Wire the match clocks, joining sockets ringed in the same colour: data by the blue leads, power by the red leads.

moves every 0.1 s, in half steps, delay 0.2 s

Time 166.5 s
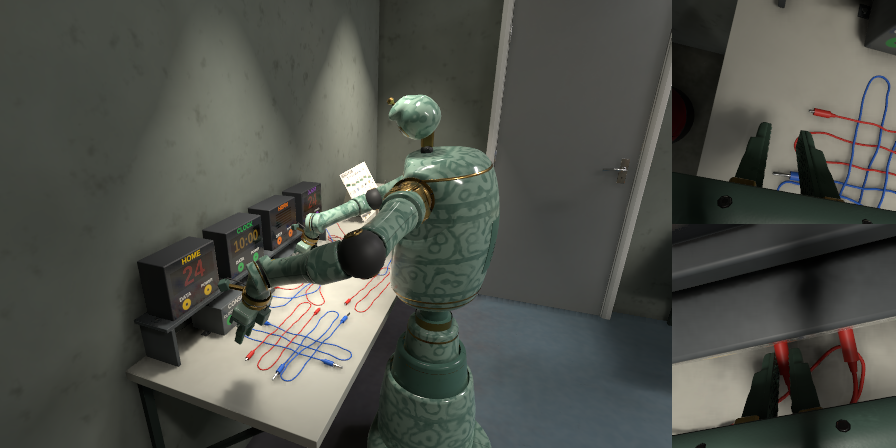C520 R456678616462591517540500592011e539617643 L435657464465592515540500592026e509578419

R496500504
R498500502
R502498500
hold
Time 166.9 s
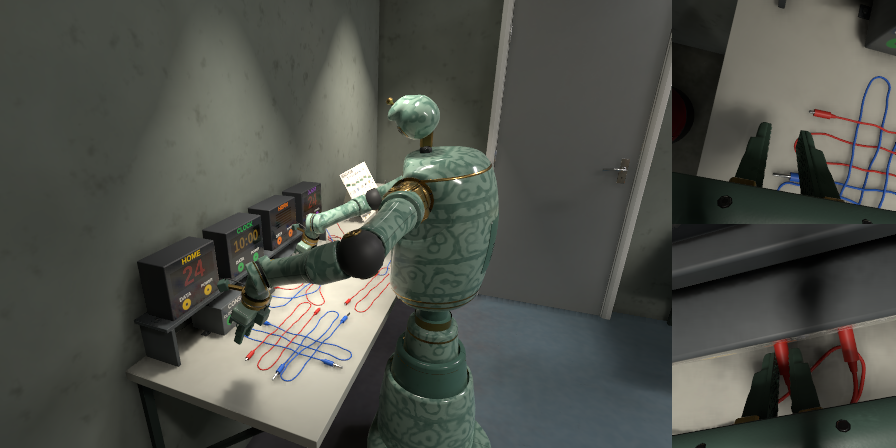C520 R456678616461590517540500592011e539617643 L434658464465592515540500592026e509578419

hold
R502498500
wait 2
R502498500500500500515
R500498500
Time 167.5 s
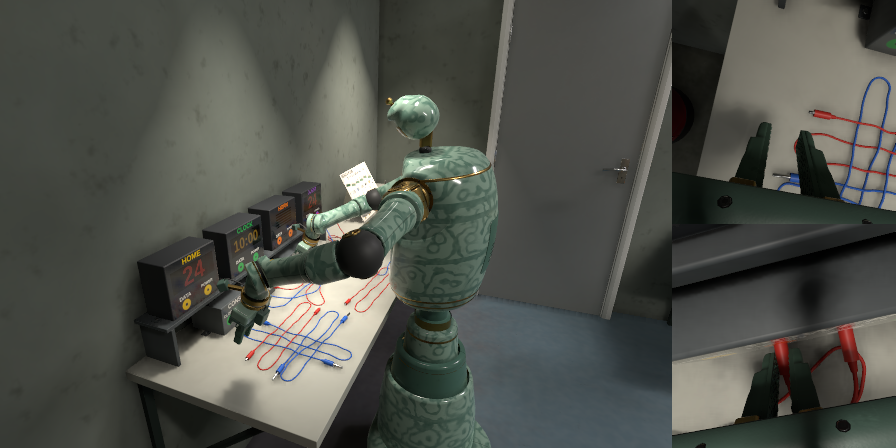C520 R456678616460590517540500592011e540617643 L434658464465592515540500592026e509578419

hold
R502496498
R506486496
R514474494
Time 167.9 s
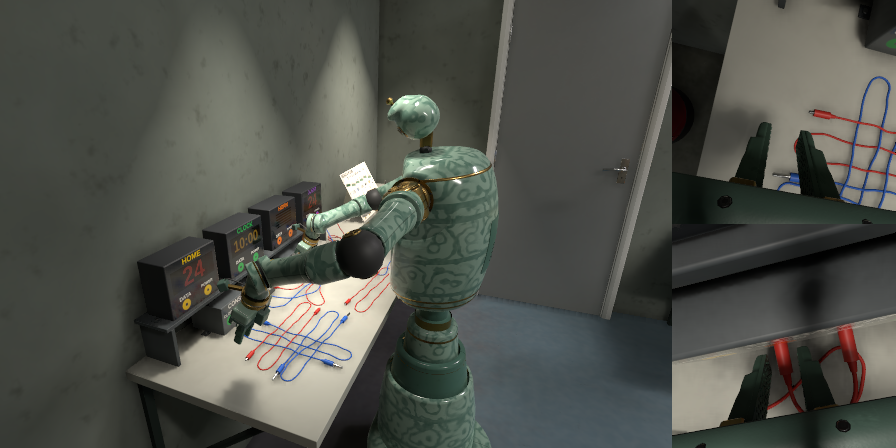C520 R457678616460590517540500592026e540617643 L434658464465592515540500592026e509578419

R524462489500496500500
R533456481500488500500
R543454471500478500500
R553456459500466498500
